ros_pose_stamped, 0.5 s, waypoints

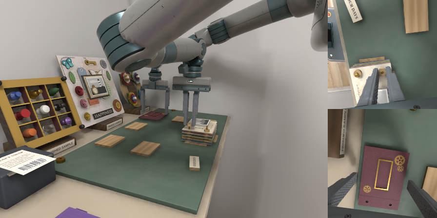R 750 -315 46, -1 0 -100, -98 -18 1, 124. L 453 -98 87, 0 0 -100, 98 19 0, 18. Base. Camera 173 570 295, 49 -84 -22, -86 -51 3
right_pose: {position: {x: 0.7498, y: -0.3154, z: 0.0463}, orientation: {x: 0.767, y: -0.642, z: -0.003, w: 0.001}}
right_gripper: {position: 0.1237}
left_pose: {position: {x: 0.4533, y: -0.0978, z: 0.0871}, orientation: {x: -0.637, y: -0.770, z: 0.002, w: 0.002}}
left_gripper: {position: 0.0180}
base: {forward: 0.0000, left: 0.0000, turn_left: 0.000}

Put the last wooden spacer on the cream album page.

right_pose: {position: {x: 0.7498, y: -0.3154, z: 0.0303}, orientation: {x: 0.767, y: -0.642, z: -0.003, w: 0.002}}
left_pose: {position: {x: 0.4533, y: -0.0978, z: 0.0751}, orientation: {x: -0.635, y: -0.773, z: 0.000, w: -0.001}}
left_gripper: {position: 0.0131}
base: {forward: 0.0002, left: -0.0006, turn_left: 0.000}
